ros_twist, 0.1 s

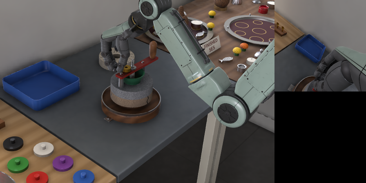R 319 -507 186, 0 0 -100, 32 -95 0, 8, tips 19 40 148, 30 65 149, 8 68 150, -13 50 72. Base. Camera 871 519 854, -44 -71 -55, -86 50 4

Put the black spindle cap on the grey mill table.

twist: {linear: {x: 0.185, y: 0.040, z: -0.147}, angular: {x: 0.00, y: 0.00, z: 0.00}}
gripper: {position: 0.000}
thumb: {thumb_x: 0.000, thumb_y: 0.000, thumb_z: 0.000}
index: {index_x: 0.000, index_y: 0.000, index_z: 0.000}
middle: {middle_x: 0.000, middle_y: 0.000, middle_z: 0.000}
ring: {ring_x: 0.000, ring_y: 0.000, ring_z: 0.000}
cmd_vel: {linear: {x: 0.000, y: 0.000}, angular: {z: 0.00}}
